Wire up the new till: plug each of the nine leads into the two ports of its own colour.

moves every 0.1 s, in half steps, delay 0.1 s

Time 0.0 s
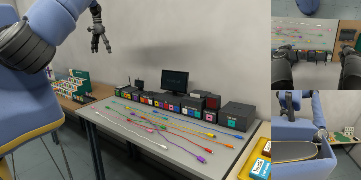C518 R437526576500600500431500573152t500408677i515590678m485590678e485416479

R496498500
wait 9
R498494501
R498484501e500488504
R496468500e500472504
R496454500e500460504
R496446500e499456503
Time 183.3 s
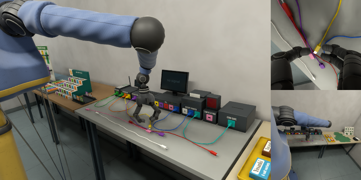C518 R505630501503599488596500526030t500473658i515526660m485525660e504502413

Re491522493
hold
Re490522491
hold
Re490520491
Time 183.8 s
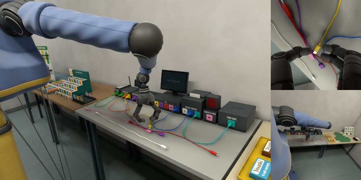C518 R505630501503599488596500526030t500473658i515526660m485525660e503507411

Rt500501500i500499500m500499500e490520491
R498504501501506497500t500501499i500498499
R502508499502514495500t500501500i500499500
R506518500505526490500
R508526499506534487500
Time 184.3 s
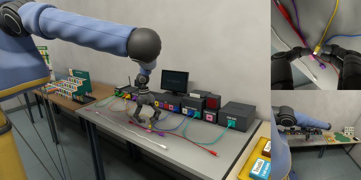C518 R506631501504599489598498520028t500474658i515525660m485524660e501511409

R506530498506530487500e488522490
R504526499503522490500e482536487
R499520498502512495500e486528492
R498512501e495510498
R498504501e500498500
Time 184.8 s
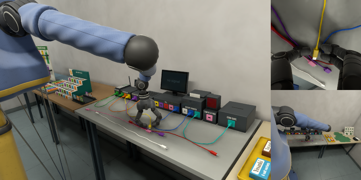C518 R508639501510599491599490499028t500474658i515525660m485524660e498516408

hold
Rt500499500
hold
Rt500501500i500497500m500498500
Rt500504501i500495500m500495500
Ri500495500
Rt500504500i500495500m500495500
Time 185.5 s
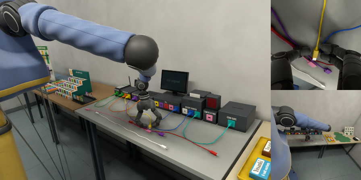C518 R508639501510599491599490500025t500475658i515523660m485522660e498516408

Rt500504500i500495500m500495500
Rt500504500i500495500m500495500
Rt500504500i500495500m500495500
Rt500504499i500495500m500495500
Rt500499499i500495500m500501500
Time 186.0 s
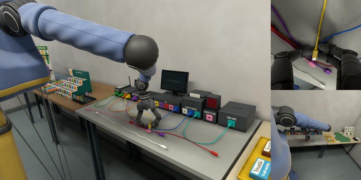C518 R508639501510599491599490499014t500480659i515517660m485515660e498516408

Rt500502498i500498499m500498499
Rt500510495i500492496m500491496
Rt500517490i500487492m500485492
Rt500520488i500484491m500483490
R496492501i500486492m500483491e497506497
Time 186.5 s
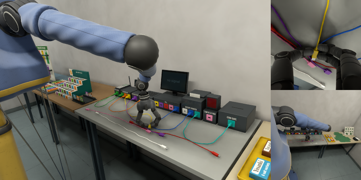C518 R508639501510599491599490499008t500482658i515513659m485514660e498516408

R496486501i500487493e491514493
R498472505500498500500t500520487i500487493m500482491e488522490
R497458510500494500500e486524492
R496448523500482500500e500506506
R492446535499468498500e516482520
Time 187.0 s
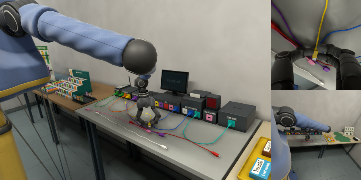C518 R508634502510599492599490501007t500483659i515511658m485514660e496520406

R491454544499454498500e522472526
R487466545500446500500e515486522
R487476545500440500500e513486519
R484486544500436500500e513486519
R487490545500434500500
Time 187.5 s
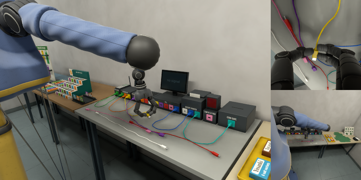C518 R505625513513599496591489541007t500483659i515511658m485514660e500516412

R488494547501434502500
R490494548501436502500
R493494550500436500500
R495494549502434499500
R498496548502434499500
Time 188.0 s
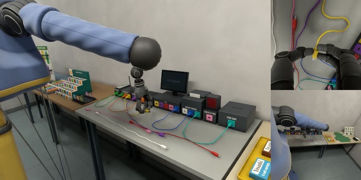C518 R503623525513599504552490585007t500483659i515511658m485514660e502518417

R503496548500434500500
R505498549500434500500
R509498548502434499500
R508500546500434500500
R515500546500434500500
